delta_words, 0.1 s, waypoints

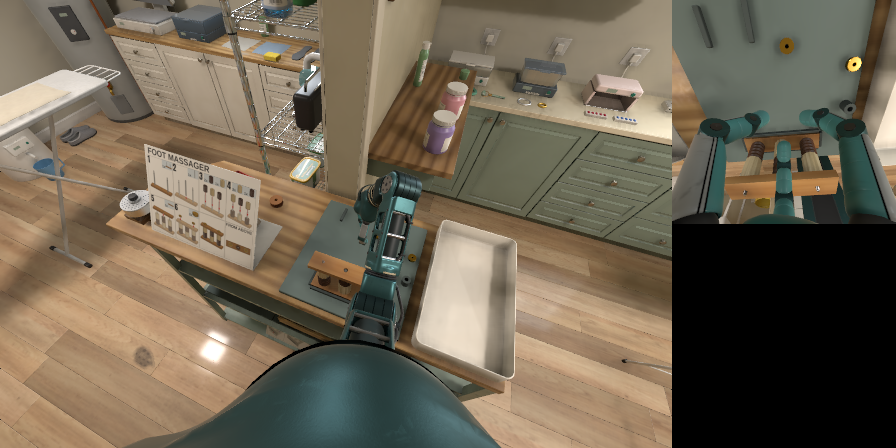R 95 632 456, -1 100 -1, 52 0 -85, 42, tips 0 -29 153, 26 15 153, -25 14 153. Base. Camera 787, 0 79 61, 100 0 0

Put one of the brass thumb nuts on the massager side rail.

R right 19 down 21 away 31 tipaway 1 close 6t500504499i496498499m504498499 B500500500
